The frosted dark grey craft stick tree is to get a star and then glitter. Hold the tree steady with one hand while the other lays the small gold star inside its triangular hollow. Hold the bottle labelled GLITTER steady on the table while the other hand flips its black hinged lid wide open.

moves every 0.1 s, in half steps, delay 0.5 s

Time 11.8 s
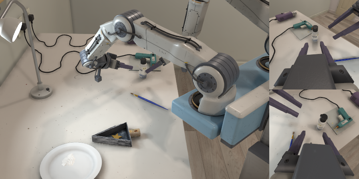C534 R523682561446571544563500577063e573565524 L496680561562548561573492432043e498599487

L502500500
hold
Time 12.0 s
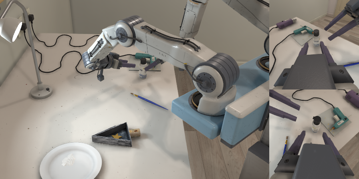C534 R523684567447571547567500574063e573569528 L499680566565544563571497429043e499605490

hold
R493508505 L502500500500500500460
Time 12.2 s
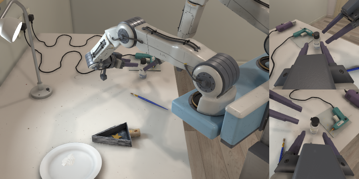C534 R521686570448571548568500573063e572571529 L502681569566541563569500428043e500606491

R486518512 L504502503500500500460
R475534523 L507502505500500500462
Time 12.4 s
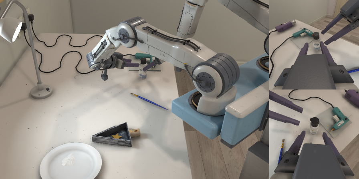C534 R521687571449571548568500573063e571571529 L503681570566541563569500428043e501606492

R467544532 L509504507
R463550533 L513504508
R465548531 L517506508
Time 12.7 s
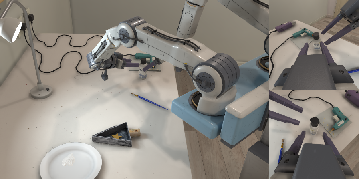C534 R521687571449571548568500573063e571571529 L503681570566541563569500428043e501606492

R474536525 L517506508
R483524518500500500483 L515504508
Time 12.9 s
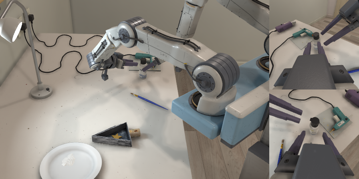C534 R520688571449571548568500573063e571573530 L503681570566541563569500428022e501606492

R491512509 L511502508
R495506503 L509502505
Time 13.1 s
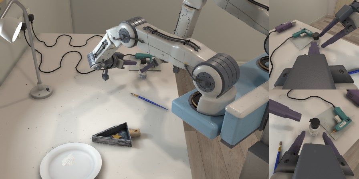C534 R517692574449571548568500573063e569577531 L504681571566541563569500428000e501606492

hold
hold
